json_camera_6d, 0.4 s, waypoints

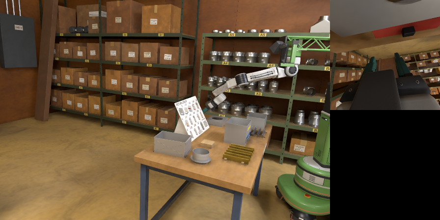R 376 15 2334, -65 58 48, -48 18 -86, 54. Base. Camera 604, 4 -97 -22
{"arm": {"position": [0.376, 0.015, 2.334], "rotation": [0.591, 0.791, -0.159, -0.476, 0.182, -0.860], "gripper": 0.054}, "base": [0.000, 0.000, 0.000]}

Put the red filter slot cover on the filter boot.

{"arm": {"position": [0.372, 0.015, 2.285], "rotation": [0.597, 0.789, -0.148, -0.466, 0.191, -0.864], "gripper": 0.054}, "base": [0.000, 0.000, 0.000]}
